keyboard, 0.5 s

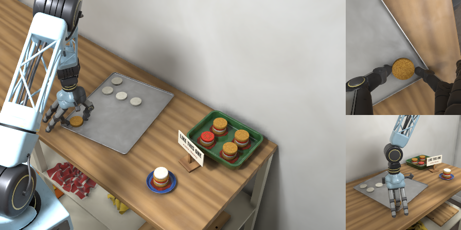R -395 1307 1295, -1 100 0, -92 -1 -38, 53, tips 0 -40 176, 30 120 161, 0 37 178, -30 121 161. Base. Camera 2195, 1 70 71, 100 -1 0

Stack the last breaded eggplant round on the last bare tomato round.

> d54 r48 s10 e6 x16 thumb 0 2 -1 index 0 -6 5 middle 0 -1 0 ring 0 -4 2
